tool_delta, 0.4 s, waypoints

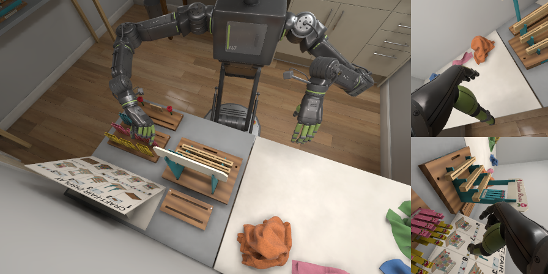R -286 684 354, -25 73 -63, 93 0 -37, 44, tips 15 6 124, 15 87 125, 6 44 74, -10 40 66, -22 39 60. L 324 641 375, 0 100 0, 21 0 98, 96, tips 15 12 123, 21 -106 124, 4 -106 125, -13 -107 122, -28 -104 102. Base. Camera 876, -3 88 47, 100 3 0

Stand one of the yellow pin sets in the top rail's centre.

R543469544501498499501t500500500i500500500m500500500r500500500l501500500 L500500500500500500500 B500500500
